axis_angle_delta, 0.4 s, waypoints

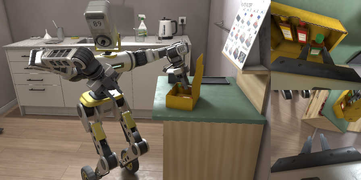R 499 -221 998, 0 57 -82, 0 82 57, 28. L 389 307 875, 35 21 -91, -50 86 0, 41. Base. Camera 1238 -626 1348, -77 52 -37, 57 82 -4

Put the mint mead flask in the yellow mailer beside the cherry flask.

right position: 0.0 0.0 0.1
left position: -0.1 0.0 -4.4; rotation: 0.11 -0.96 -0.26 0.3; gripper: 3.1
base: 0.0 0.0 0.0
